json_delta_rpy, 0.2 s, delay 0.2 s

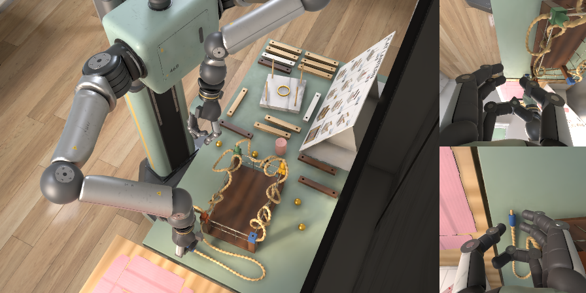R 445 -349 50, -3 -1 -100, -31 95 0, 23, tips 0 -21 144, 23 24 147, 0 20 147, -23 -21 97. L 292 -117 230, 8 -40 -91, 98 21 0, 23, tips 0 21 144, 23 -25 146, 0 -20 147, -23 22 97. Base. Camera 928 -590 1442, -40 34 -85, 72 69 -6

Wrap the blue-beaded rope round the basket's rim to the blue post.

{"right": {"position": {"x": -0.1, "y": 0.0, "z": -9.1}, "grip": 0.19}, "left": {"position": {"x": 0.2, "y": -0.2, "z": -0.5}}}
